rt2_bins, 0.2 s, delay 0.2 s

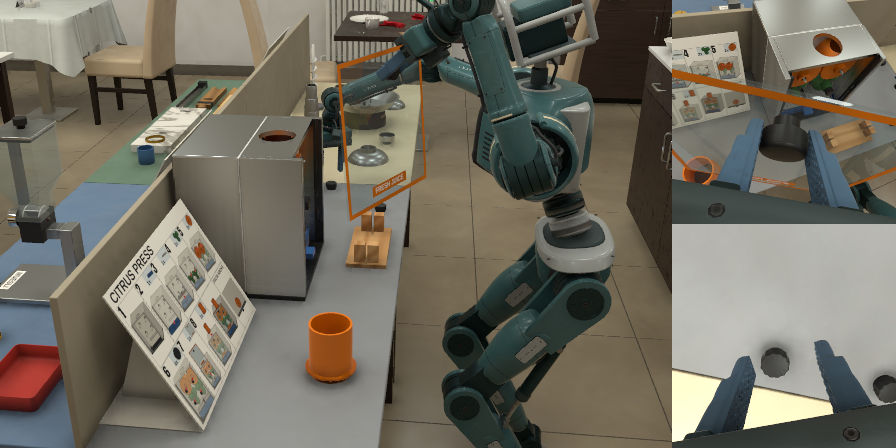R 562 -375 841, 4 0 -100, 87 49 4, 51. L 343 388 1324, 66 -36 -67, -48 -88 -1, 35. Base. Camera 253 1855 1685, 12 -90 -41, -99 -13 -1

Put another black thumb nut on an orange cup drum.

0 129 122 122 128 129 129 137 128 128 128 128 128 128 255 128 128 128
